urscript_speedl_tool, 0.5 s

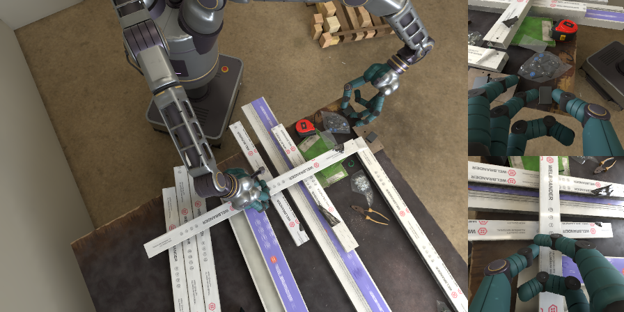R 102 1098 144, 50 87 5, 44 -20 -88, 52, tips 0 -31 234, 37 -13 213, 0 50 235, -37 -35 156. L 548 1148 535, -51 74 -44, -64 1 77, 31, tips 0 29 230, 37 -78 235, 0 -30 235, -37 35 156. Camera 1175, 0 97 26, 100 0 0

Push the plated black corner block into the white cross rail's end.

speedl(in_tool([0.001, -0.001, 0.000, 0.00, 0.00, 0.00]), a=5) # right
rq_move(208) # right
set_thumb([0.000, 0.000, 0.000]) # right
set_index([0.000, 0.000, 0.000]) # right
set_middle([0.000, 0.000, 0.000]) # right
set_ring([0.000, 0.000, 0.000]) # right
speedl(in_tool([-0.001, 0.000, 0.000, 0.00, 0.00, 0.00]), a=5) # left
rq_move(209) # left
set_thumb([0.000, -0.012, 0.005]) # left
set_index([0.000, 0.000, 0.000]) # left
set_middle([0.000, -0.017, 0.002]) # left
set_ring([0.000, 0.000, 0.000]) # left
